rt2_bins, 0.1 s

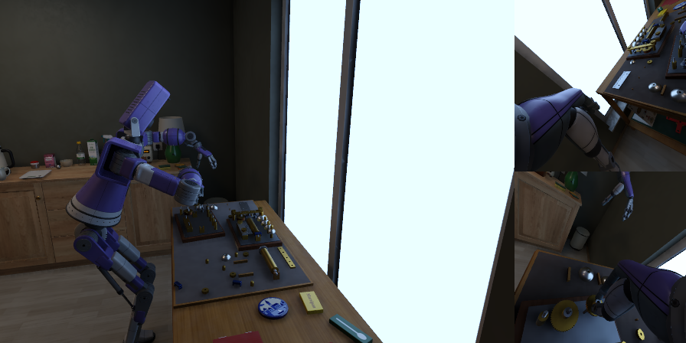R 381 70 106, 1 3 -100, 50 87 3, 1, tips 16 34 124, 17 56 125, 7 45 63, -10 43 56. L 473 432 208, 1 0 -100, -87 50 0, 96, tips 15 12 123, 21 -106 124, 4 -106 125, -13 -107 122. Base. Camera 294 -1657 748, 24 93 -27, 97 -25 0

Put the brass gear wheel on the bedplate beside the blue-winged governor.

0 128 128 122 128 128 128 255 128 128 128 128 128 128 128 128 128 128 128 128 128 128 128 128 128 128 0 128 128 128 128 128 128 128 128 128 128 128 128 128 128 128
